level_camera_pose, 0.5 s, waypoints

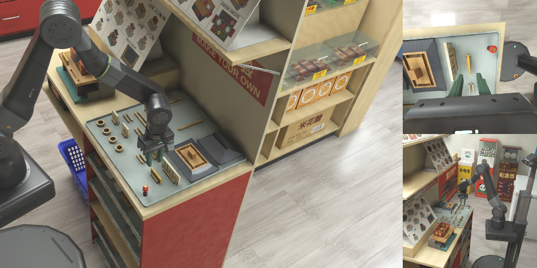R -21 1091 981, -1 100 1, -81 0 -58, 30. Base. Camera 1179, 9 69 72, 99 -12 0
R495773495499600501419500442030 B500500500

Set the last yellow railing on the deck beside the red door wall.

R498778492500600500419500442030
